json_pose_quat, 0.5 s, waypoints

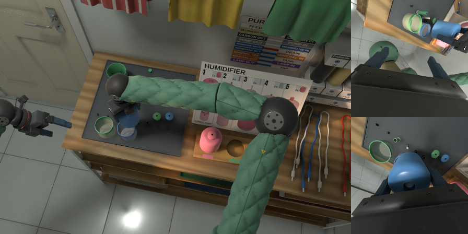R 670 26 177, 0 0 -100, 50 -87 0, 83. L 604 271 224, -1 -61 -79, 0 -79 61, 104. Base. Camera 147 -117 1330, 39 -3 -92, -8 -100 0
{"right": {"position": [0.670, 0.026, 0.177], "rotation": [0.002, -0.967, -0.256, 0.000], "gripper": 0.083}, "left": {"position": [0.604, 0.271, 0.224], "rotation": [0.323, 0.946, -0.002, -0.003], "gripper": 0.104}, "base": [0.000, 0.000, 0.000]}

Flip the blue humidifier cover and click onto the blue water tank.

{"right": {"position": [0.670, 0.026, 0.172], "rotation": [-0.001, -0.966, -0.258, 0.001], "gripper": 0.073}, "left": {"position": [0.604, 0.279, 0.217], "rotation": [0.303, 0.953, -0.002, -0.002]}}
